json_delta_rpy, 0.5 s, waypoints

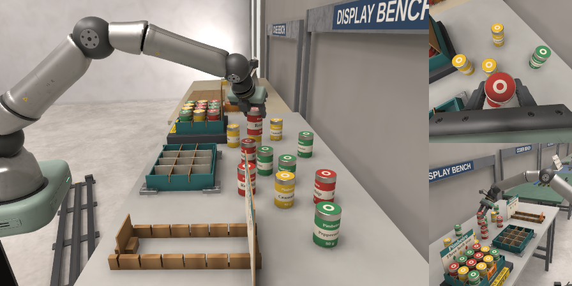R 783 44 186, 43 51 -74, 76 -64 0, 51. Base. Camera 467 -835 449, 18 91 -36, 98 -21 -5

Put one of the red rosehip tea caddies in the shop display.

{"arm": {"position": {"x": -163.7, "y": 85.1, "z": -37.5}, "rotation": {"roll": 0.3, "pitch": 0.2, "yaw": 35.3}, "grip": 0.37}}
